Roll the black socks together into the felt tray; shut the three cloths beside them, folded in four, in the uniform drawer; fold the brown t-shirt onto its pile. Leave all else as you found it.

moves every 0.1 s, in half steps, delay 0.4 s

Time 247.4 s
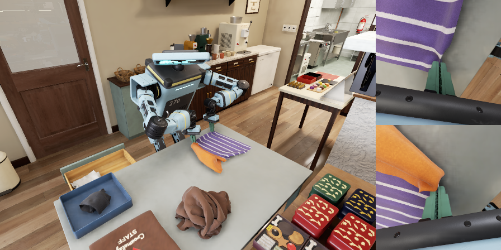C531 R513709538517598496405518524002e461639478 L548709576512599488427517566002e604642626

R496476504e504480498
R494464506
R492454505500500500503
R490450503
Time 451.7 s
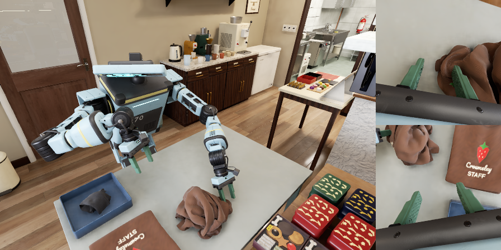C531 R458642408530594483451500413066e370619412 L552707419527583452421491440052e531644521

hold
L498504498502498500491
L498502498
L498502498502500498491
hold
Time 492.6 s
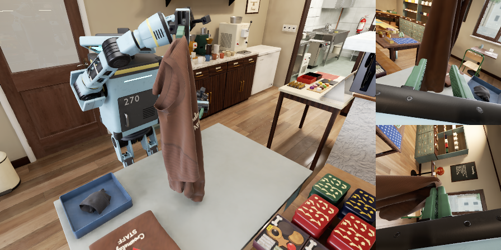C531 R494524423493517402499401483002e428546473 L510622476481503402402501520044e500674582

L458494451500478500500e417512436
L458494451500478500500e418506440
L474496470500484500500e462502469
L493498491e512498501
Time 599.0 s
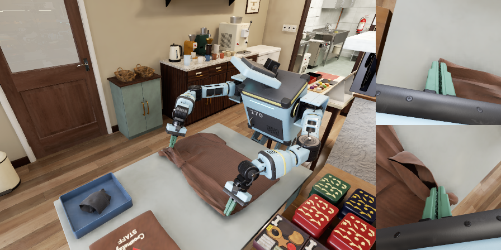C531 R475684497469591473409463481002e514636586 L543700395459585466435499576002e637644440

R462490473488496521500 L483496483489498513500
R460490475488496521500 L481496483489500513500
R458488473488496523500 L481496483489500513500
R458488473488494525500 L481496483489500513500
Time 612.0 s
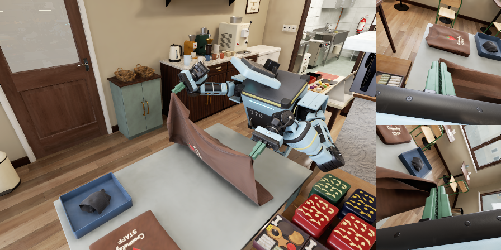C531 R481604505430537439455411497002e512634597 L563634409433547442435500576002e661656433

R472534478 L476534478
R474534478 L478532478
R475534480 L478532478
R475532480 L477532480
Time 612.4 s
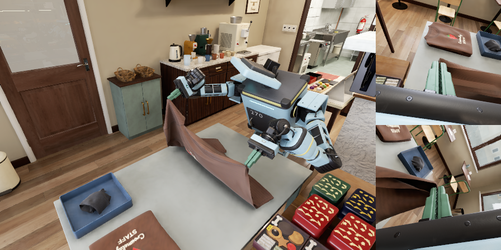C531 R475611501430538440456410496002e512637596 L559640405433547443435500576002e659658434

R474532478 L477532480
R474534478 L477532480
R473534480 L475532480e487502507
R473532480 L477532480
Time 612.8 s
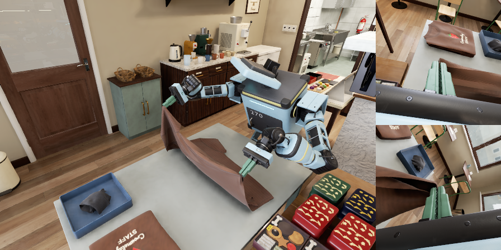C531 R469618496430538440456410496002e513641593 L553648400433547443435500576002e657661435

R475530480 L479528480
R479528482 L481528483
R483520487 L485520487
R489516491 L489514491
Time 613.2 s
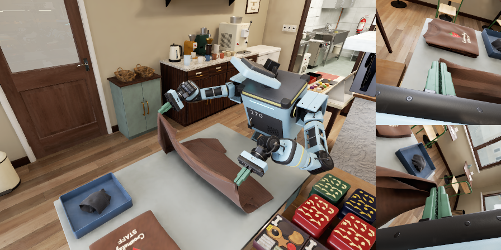C531 R463626491430537440456410496002e514644590 L547655395433547443435500576002e653662437

R494508496 L494508496
hold
R500500500
hold
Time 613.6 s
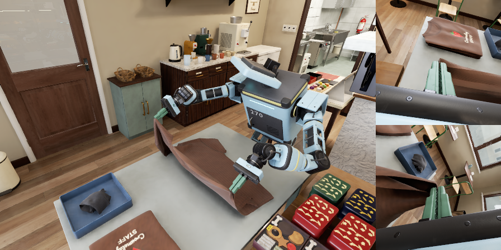C531 R458631487430538440456410496002e514645588 L544661392433547443435500576002e651663439

hold
hold
hold
hold
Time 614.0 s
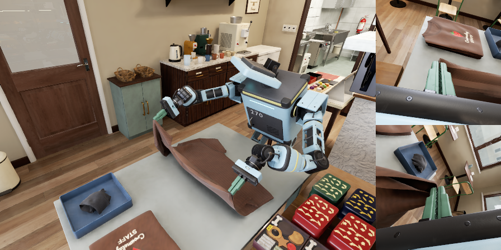C531 R458632487430537440456410496002e515646587 L543662391433547443435500576002e650664439

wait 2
R501496508 L507486513498500498500
R503490516 L514472525498502496500
R506484523 L519460538498502494500
R508482523 L521456544498504494500
R508482527 L524450550496504494500
R508480531 L526446552497504492500
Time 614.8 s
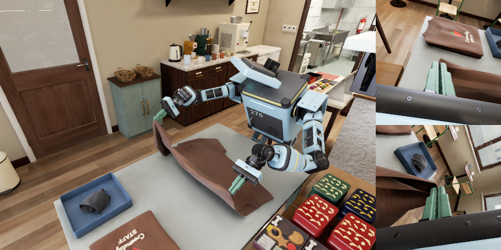C531 R458632487430538440456410496002e515646588 L544661392433547443435500576002e651664439

R510480531 L528440558497504492500
R508478533 L530438560497504492500e503466490
R507478535 L531440563497504492500e501464490
R507480535 L531440563497504492500
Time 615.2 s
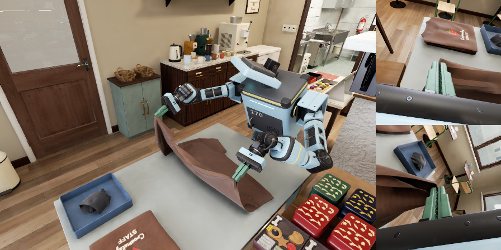C531 R459629493430537440456410496002e513645592 L548651402434549444437505578002e653661437

R508484533 L527444562497504492500
R506484531 L525444562499504492500
R506488533 L527446564498504494500
R505488535 L529446568496506494500
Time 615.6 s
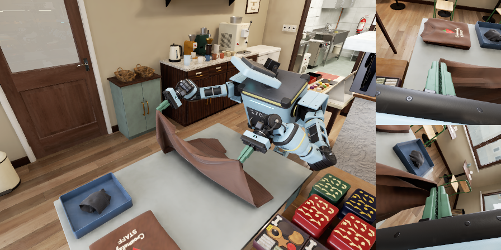C531 R461624500430537440456410496002e512644598 L555638415435551444440510579002e653654435

R503490536500500498500 L530446574495506492500e486444499
R503490536e500490532 L530446578497504492500e496416496
R503490538502500498500 L530446580497504492500e502402500
R503490538 L532446581497506492500e506398504
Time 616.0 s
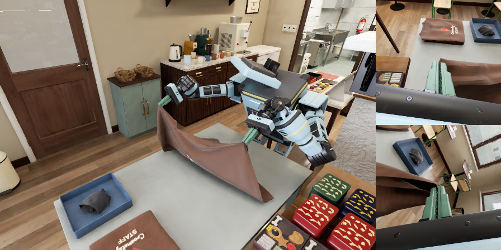C531 R463621508430537440456410496002e512643606 L562624431436554445444516581002e649645435

R501492536 L530448578497506492500e511398511
R501492534500500498500 L529448574496506494500e511400519
R502494532502500498500 L527454568498504494500e510410523
R500492528 L523460562498504494500e512418525
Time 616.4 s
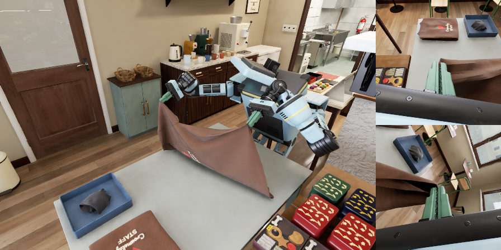C531 R464618516430539440455411495002e511642613 L569612448437555446448522583002e649625435

R500496524 L518470550498504496500e512434525
R501498518500500498500 L513476537498502496500e513450519
L509486519e505472512
R500498502 Le504492502
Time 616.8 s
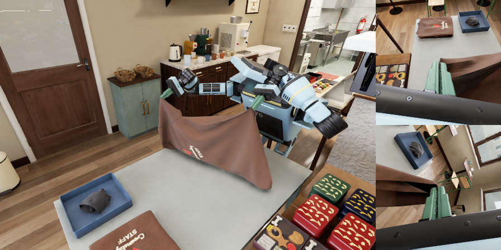C531 R464617523431540440454411494002e512641617 L575603463437557446451526584002e650609438

hold
hold
R500498500
hold
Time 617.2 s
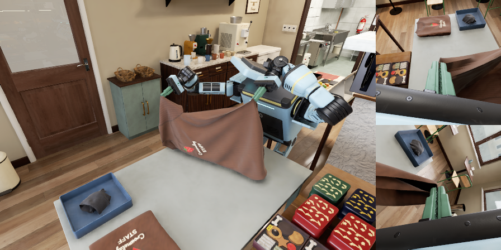C531 R464616527431541440453412494002e512641621 L578597471438558447454528584002e653597443

hold
L500500500500502500500
hold
hold
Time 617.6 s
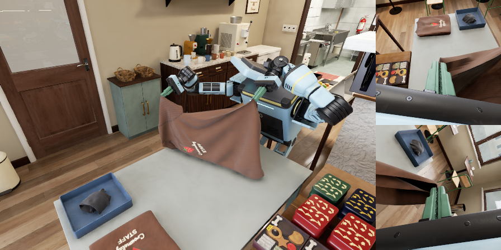C531 R464616527431541440453412494002e512641620 L578597471438558447454528584002e653597443

hold
hold
hold
hold
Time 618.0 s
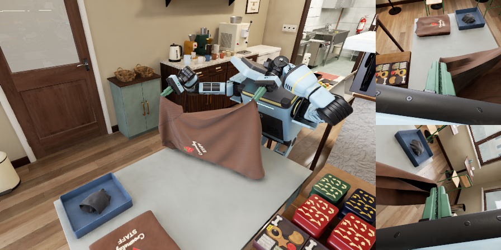C531 R464616527431541440453412494002e512641620 L578597471438558447454528584002e653598443

hold
hold
hold
hold
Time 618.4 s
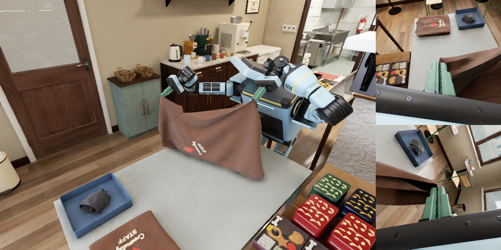C531 R464616527431541440453412494002e512641620 L578597471438558447454528584002e653598443

hold
hold
hold
hold
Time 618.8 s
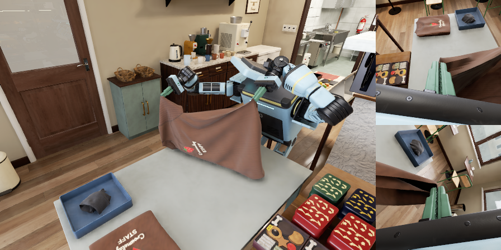C531 R464616527431541440453412494002e512641620 L578597471438558447454528584002e653598443

hold
hold
hold
hold
hold
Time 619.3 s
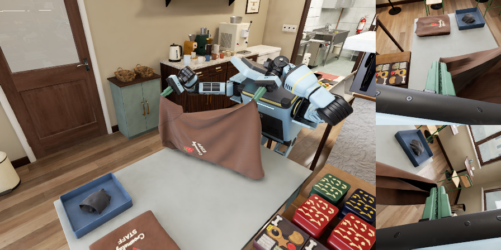C531 R464616527431541440453412494002e512641620 L578597471438558447454528584002e653598443

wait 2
R491512491 L491512491500498500500e506498498
R479524480 L481524481502498502500e516500495
R472534470 L476532470504498504500e515512489
R467540463 L473538464506496504500
R463544461 L469542462506496504500
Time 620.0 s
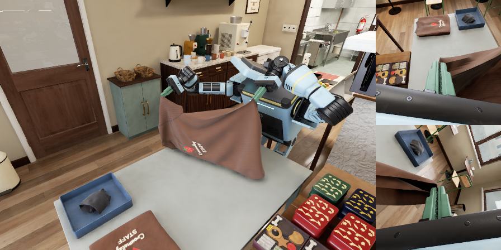C531 R464616527431541440453412494002e512641620 L578598471438558447454528584002e653597443

R463550459 L467546459504496504500
R463548459 L469546460504496504500
R465544461 L469546460504496504500
R467546461 L469542462504496504500
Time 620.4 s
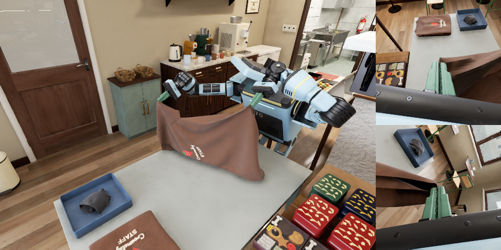C531 R459623521431541440453412494002e512643616 L573604465438558447451525584002e655600440

R465548459 L471540464504496504500e503526490
R463550457 L470542466504496504500
R463550457 L473542464504496504500
R467548457 L473542462504496504500e493542491
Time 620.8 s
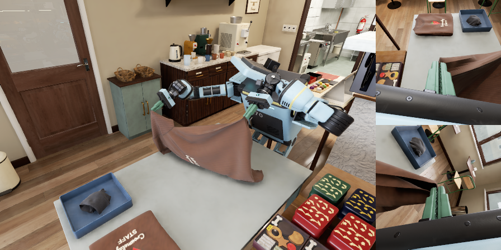C531 R449635511431541440453412494002e512648607 L565615455438558447448520583002e654610437

R473544462 L471542462504496506500e495542492
R482534469 L471544462504496506500e496534494
R490522477 L471544458502496504500e496528496
R499512484 L471544454502496506500e500530496
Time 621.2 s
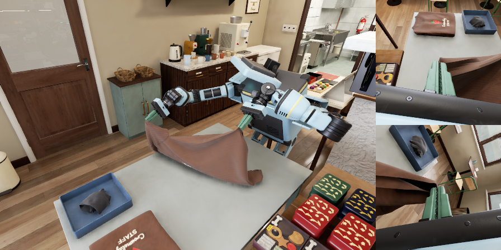C531 R442644502431541440453412494002e513651599 L559624448438557447445516582002e654615435

R507508488 L472546452504496506500e502536494
R511500489 L472546446503496508500e500534496
R513502487 L472548440501496508500e502534496
R513504487 L473552436501496508500e500530498
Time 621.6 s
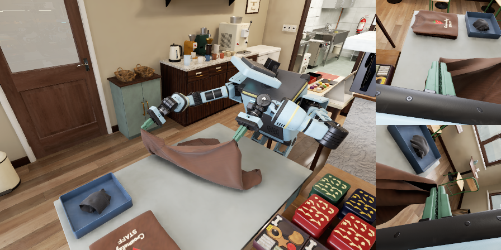C531 R438653495431541440453412494002e515652590 L552635437438556446441512580002e653625434

R511502487 L473550436501496508500
R511500487 L475548438503496508500
R511502487 L476548440504498506500
R511500487 L476546442502498506500
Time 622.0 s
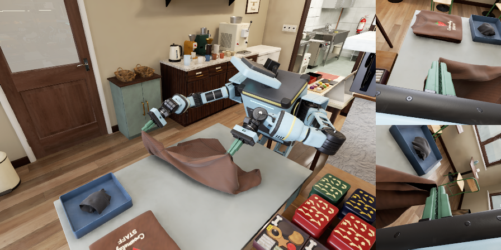C531 R440653492431541440453412494002e515653589 L545645425436554445438507578002e653632433

R511502487 L478544446502496506500
R511502489 L480542450500498506500
R511502489 L479540454498500506500
R511500489 L479540454496500506500e483518507
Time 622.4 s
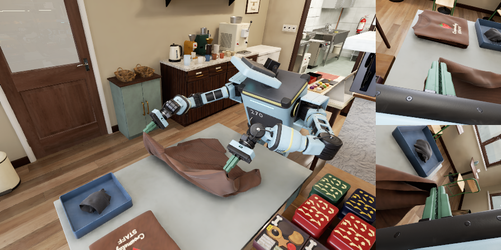C531 R442654489431541440453412494002e516653587 L540656411435552445436502577002e651639433

R511500489 L479540454496500506500e481518509
R511500489 L479542456496500506500e477520510
R513500489 L479540458
R513502491 L481538460498500504500
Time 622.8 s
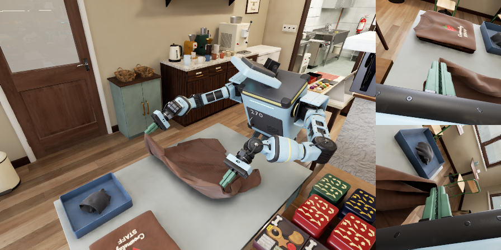C531 R445654487431541440453412494002e516653586 L536664401434549444435500576002e649643435

R511500491 L485536463496500504500
R511500493 L487532465496500504500
R509500493 L486528469498500504500
R506500494 L490522475
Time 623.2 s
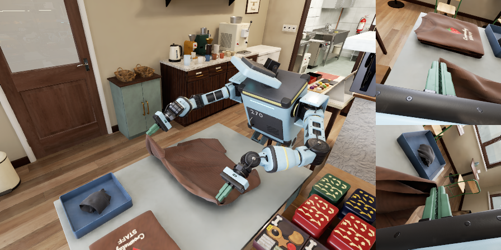C531 R448654484431541440453412494002e517654584 L530674390432545442435500576002e642648438

R504500496 L491516481498498502500
hold
L498504498
R502500500
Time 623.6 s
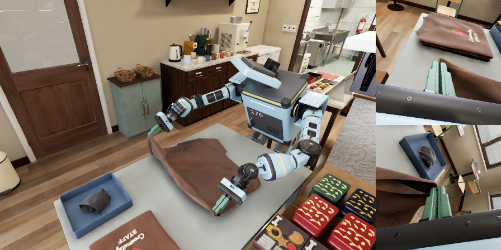C531 R450654482431541440453412494002e518654583 L527681382431542442436500576002e637651441

L500500500
hold
hold
hold
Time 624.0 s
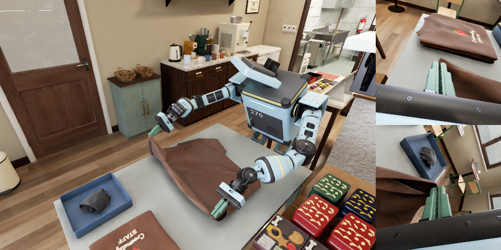C531 R450654482431541440453412494002e518654583 L526683380431541441435500576002e635652442

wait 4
R510500507502502498500 L504502502502500498500
R523502516502502496500 L510504505504500496500
R532504524503502492500 L514504507506500494500
R536506531503502490500e491504533 L513504509506500494500
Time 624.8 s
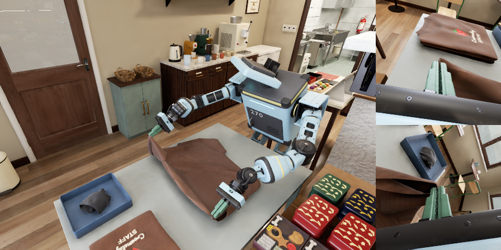C531 R450654482431541440453412494002e518654583 L526683380431541441435500576002e635652442

R542506533505500490500 L513504511507500492500
R544506533505500490500 L515506511507500492500
R544506533505502488500 L515506511507500492500
R544510531505502488500 L515508511507500492500
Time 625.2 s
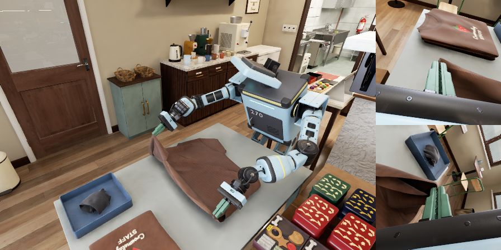C531 R457655487432545442449414493002e516656588 L529684382432546442435500576002e638651441

R544512529503502490500 L515508511507500490500
R542516529503504490500 L515510509505502490500
R542524529503504488500 L515512511505502490500
R544530527503504488500 L517516511507502490500e509490493
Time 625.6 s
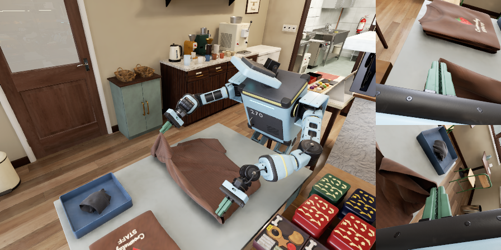C531 R467657494436552444442419491002e515657595 L532685385435552445435500576002e641650439

R546534528503504488500 L517516511507502488500
R546538528503506488500 L517516511505502488500
R544542527501506488500 L515518511505502490500
R542544525501504490500e504516524 L515520509505502490500
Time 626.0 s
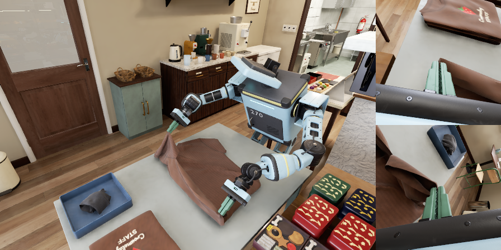C531 R475661500438557447437423491002e515660599 L535688387438558447436502577002e642649438

R540544523503504488500 L513520509505502488500
R539546521503504488500 L511520509505502490500
R535546519501506488500 L511520509507504490500
R535550519503508488500 L512522507507504488500
